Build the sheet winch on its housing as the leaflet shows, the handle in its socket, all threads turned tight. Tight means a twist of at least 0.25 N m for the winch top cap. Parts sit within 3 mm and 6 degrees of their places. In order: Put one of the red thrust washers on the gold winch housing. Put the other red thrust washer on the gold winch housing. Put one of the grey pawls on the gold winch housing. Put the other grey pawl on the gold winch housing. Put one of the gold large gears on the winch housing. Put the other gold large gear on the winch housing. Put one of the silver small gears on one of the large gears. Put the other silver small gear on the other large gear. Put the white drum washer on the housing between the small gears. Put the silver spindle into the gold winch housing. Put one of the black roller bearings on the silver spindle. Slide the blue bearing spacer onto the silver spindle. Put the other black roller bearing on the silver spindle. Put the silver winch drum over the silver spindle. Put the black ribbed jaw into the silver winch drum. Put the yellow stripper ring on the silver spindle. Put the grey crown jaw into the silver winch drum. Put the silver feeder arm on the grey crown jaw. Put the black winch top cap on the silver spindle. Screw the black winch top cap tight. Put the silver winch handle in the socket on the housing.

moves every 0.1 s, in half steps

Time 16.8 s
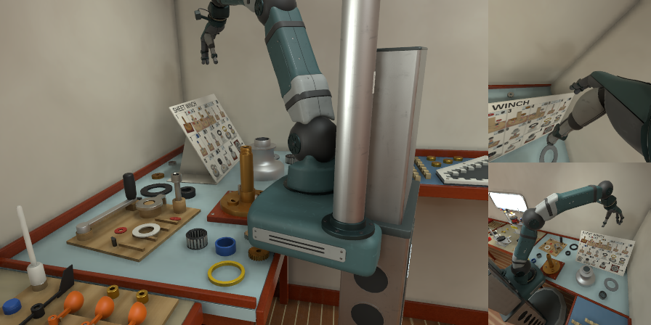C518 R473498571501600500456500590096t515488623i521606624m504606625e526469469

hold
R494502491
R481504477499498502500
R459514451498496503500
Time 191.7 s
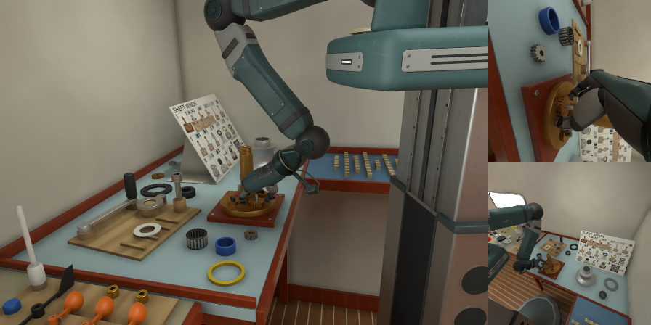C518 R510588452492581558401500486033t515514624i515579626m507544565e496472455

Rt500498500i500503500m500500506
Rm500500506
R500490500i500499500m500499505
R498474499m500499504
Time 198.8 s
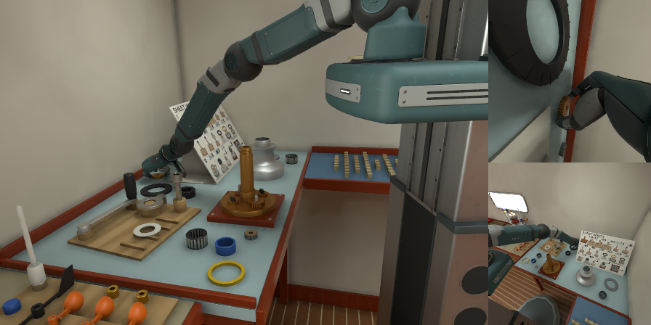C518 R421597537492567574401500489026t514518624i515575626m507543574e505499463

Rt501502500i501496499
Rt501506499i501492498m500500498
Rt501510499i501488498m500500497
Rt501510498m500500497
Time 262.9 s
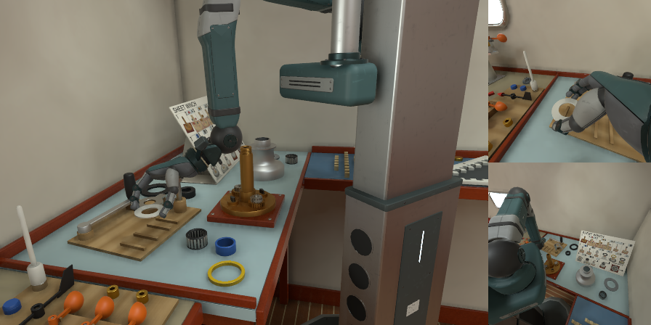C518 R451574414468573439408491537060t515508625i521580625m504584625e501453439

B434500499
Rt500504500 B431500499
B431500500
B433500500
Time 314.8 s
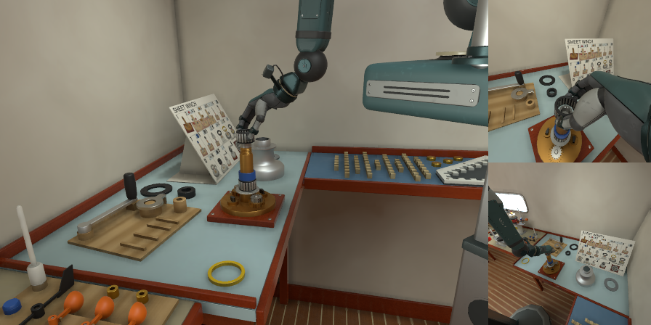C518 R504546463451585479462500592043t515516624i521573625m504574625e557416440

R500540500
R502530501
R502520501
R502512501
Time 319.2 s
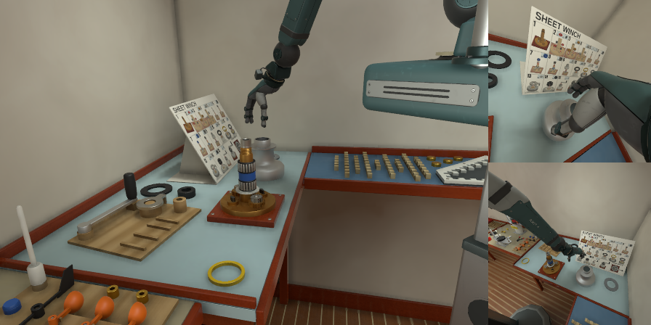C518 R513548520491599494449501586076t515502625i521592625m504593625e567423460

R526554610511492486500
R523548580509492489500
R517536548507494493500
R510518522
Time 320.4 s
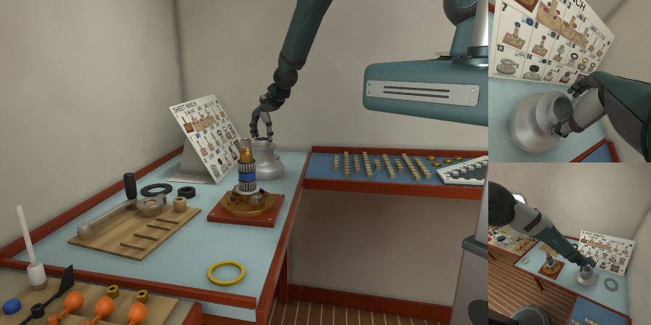C518 R518565538500600500445500583076t515502625i521592625m504593625e566441472

R498526499
R500516500
hold
hold
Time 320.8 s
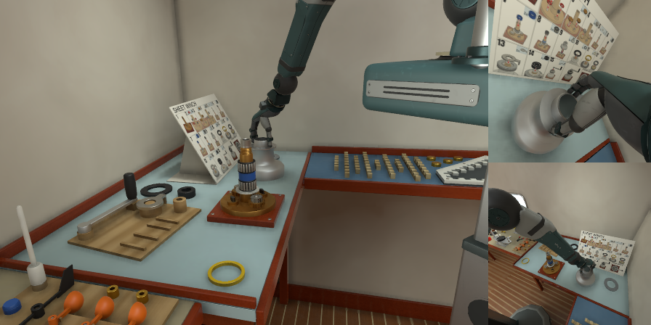C518 R518569538500600500445500583076t515502625i521592625m504593625e565444473

Rt501504500i500495500m500495500
hold
Rt500504500i500495500m500495500
Rt500504500i500495500m500495500
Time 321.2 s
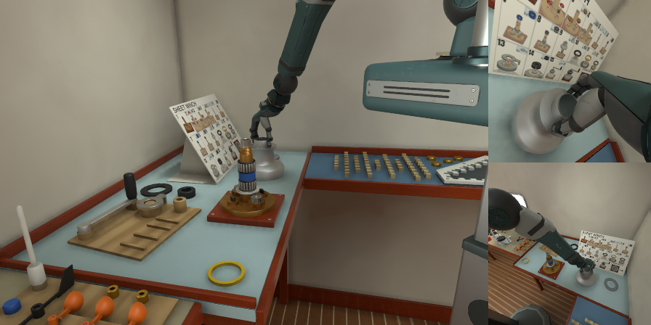C518 R518569538500600500445500583067t515505625i521587625m504587625e565444473

Rt500504500i500495500m500495500
Rt500504500i500495500m500495500
Rt500504500i500495500m500495500
Rt500504500i500495500m500495500
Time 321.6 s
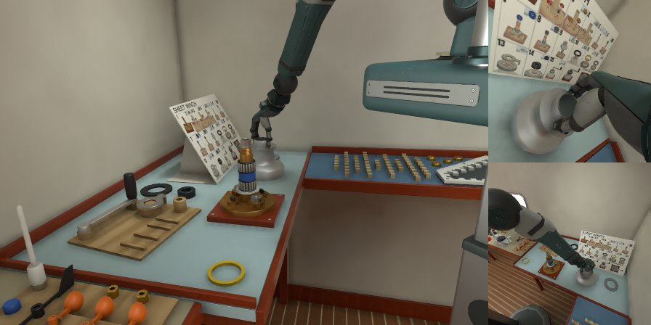C518 R518569538500600500445500583056t515510625i521581625m504581625e565444473

Rt500499500i500495500m500495500
Rt500499500i500501500m500498500
R501500498t501514499i500492499m500496499
Rt502529495i499483497m501492498
Rt503537491i499475494m501487496
hold
Rt503537491i499473494m500484496
hold
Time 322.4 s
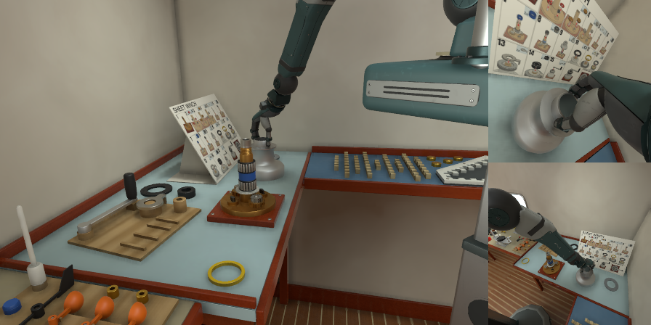C518 R518569538500600500445500583051t515513624i521579625m504579625e565444473

hold
R501488498
R501476498
R499460494
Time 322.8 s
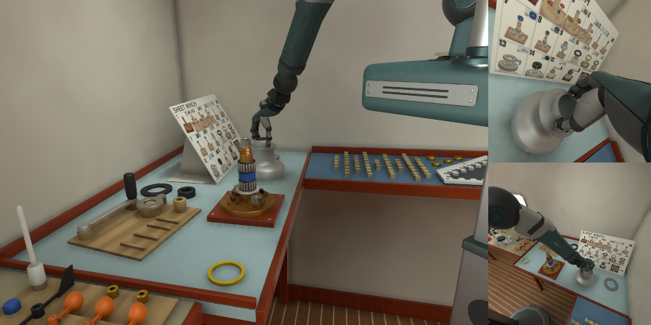C518 R518568537500600500445501583051t515512625i521578626m503577625e565443473

R496442491502498501500
R496432476
R494420461500496500500
R491414443500492500500
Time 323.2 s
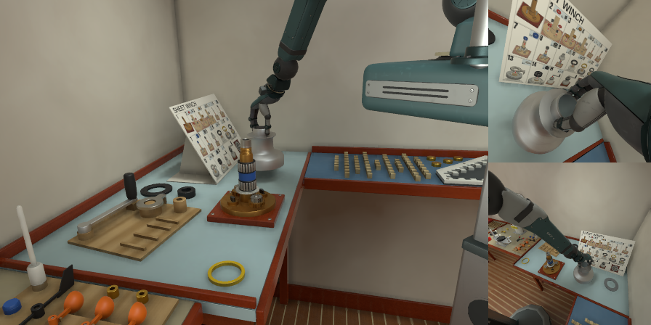C518 R517555531500600500442500582051t515512625i521578626m503577625e567433468

R488410429500490500500
R486408416500488500500
R485402411500488500500
R484400408500486500500
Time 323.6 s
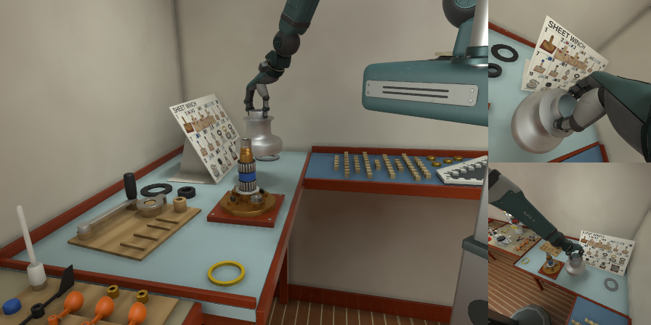C518 R514537514500600501436499576051t515512625i521578626m503577625e570417455

R483400405498486499500
R480404403498484499500
R479408400500482500500
R476418394500480500500
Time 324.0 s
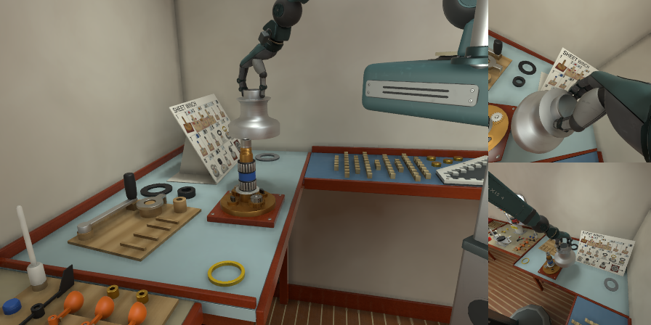C518 R510519495500600501427499568051t515512625i521578626m503577625e577403438

R476430386498478499500
R474450383498476499500
R474470383498476499500
R479490398499480502500
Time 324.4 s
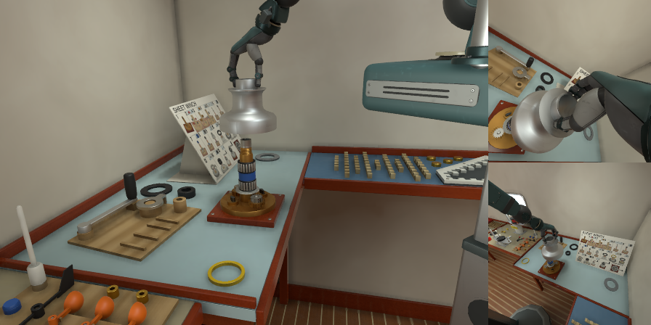C518 R506512472500600500416500555051t515512625i521578626m503577625e583397426

R484502420499484502500
R490506447500488500500
R493506470
R496500488
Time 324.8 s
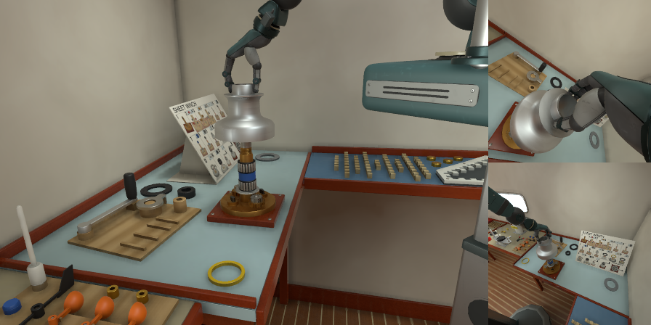C518 R504515462500600500413500549051t516512625i521578626m503577625e582396423

R499496494
R500492496500500500500
hold
hold
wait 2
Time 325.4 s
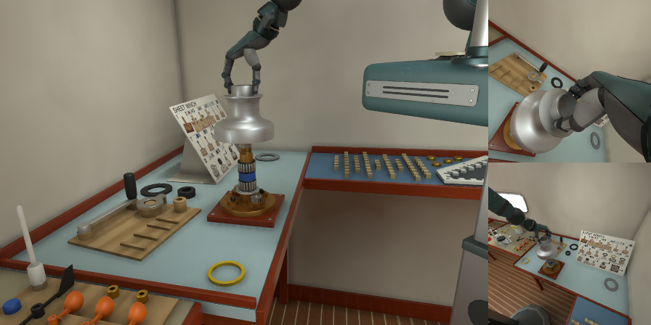C518 R504515462500600500413500549051t516512625i521578626m503577625e582396423

hold
R503488499
Rt502538490i499475494m501487497
R501490498
hold
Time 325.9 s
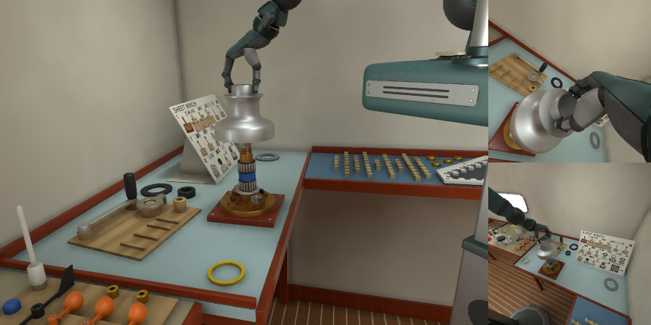C518 R504515462500600500413500549051t515512625i521578626m504577626e582396422

R503496499
R504506500
R506518501
R503526502
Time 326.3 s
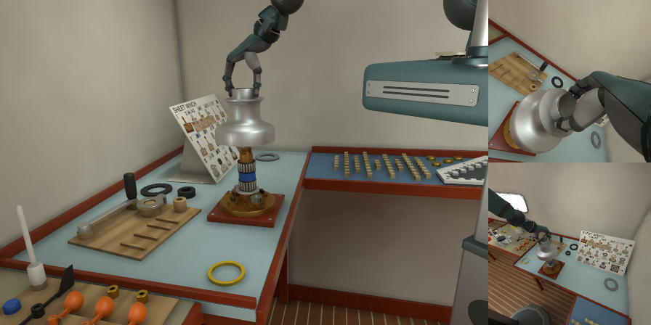C518 R504518462500600500413500549051t515512625i521578626m504577626e580397424

R502532501
R501534498
R501534498
R503534499
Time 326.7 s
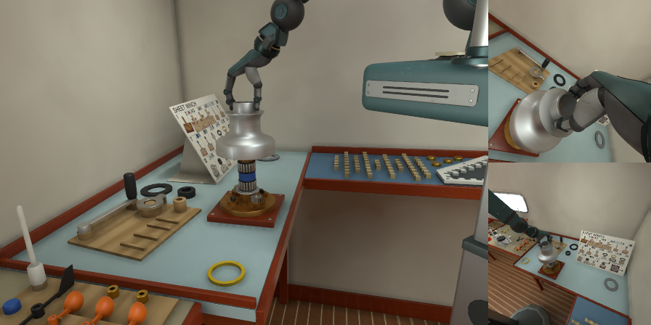C518 R504527462500600500413500549051t515512625i521578626m504577626e574401427

R503536499
R503536499
R501534498
R501534498
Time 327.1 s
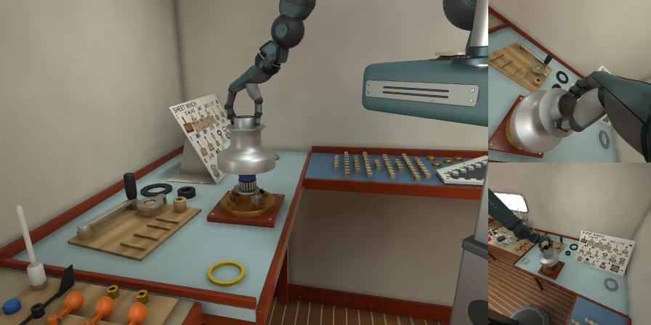C518 R504536462500600500413500549051t515512625i521578626m504577626e567406431

R501534498
R503534499
R503534499
R503534499
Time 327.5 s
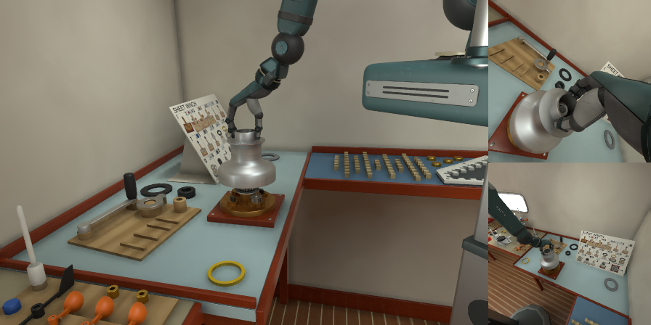C518 R504546462500600500413500549051t515512625i521578626m504578626e560411435

R500534500
R500536500
R501534498
R503530499
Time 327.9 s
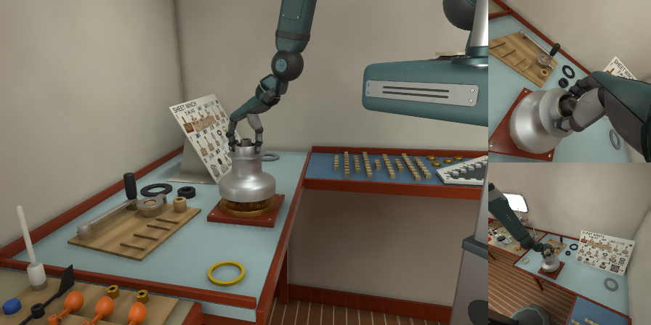C518 R504555462500600500413500549051t515512625i521578626m504577626e554418438

R503524499
R503518499
R501510498
Rt501538490m501486496
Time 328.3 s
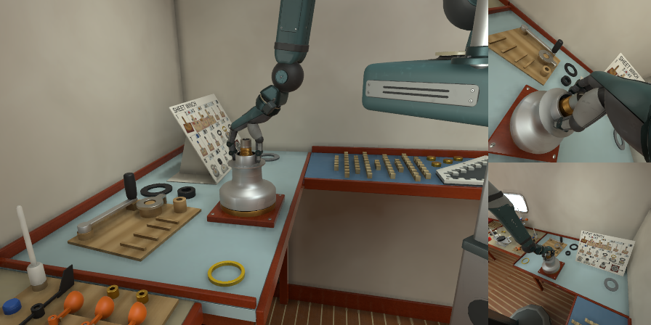C518 R504560462500600500413499549051t515512625i521578626m504577626e551422440

R503498499
hold
hold
R503506499t500520497i499487498m500493498
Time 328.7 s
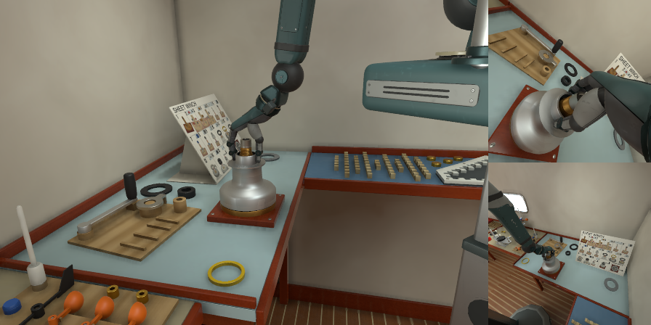C518 R504560462500600500413500549051t515512625i522578626m504577626e551422440

Rt501500500i500499500m500499500
Rt500498500i500502500m500502500
R503504499498500499500t500496500i500504500m500504500
Rt500492500i500510500m500510500
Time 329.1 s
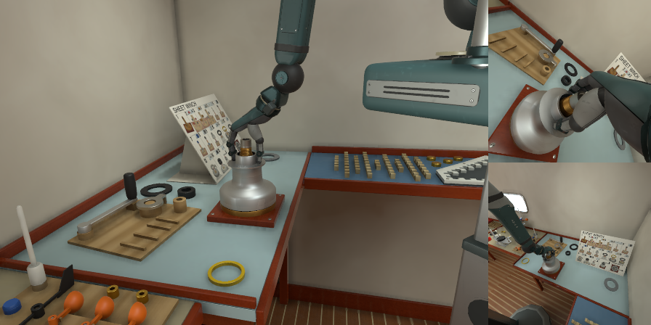C518 R504561462500600501413499549056t515509625i522580626m504579626e551423440

Rt500491499i500513499m500513499
Rt500496499i499512499m500512499
Ri499502500m501508500
R500492500t500502500i500497500m501504500
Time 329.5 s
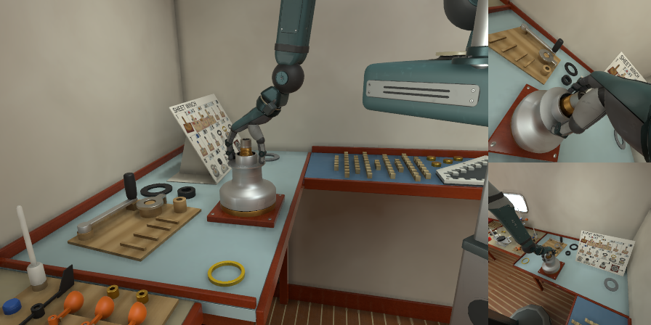C518 R504561462500600500413500549076t515502624i521594625m504593625e551423440

R498476499
R497456501m500498500
R493440503m499495500
R490432505498500499500t500488500i500512500m499508500
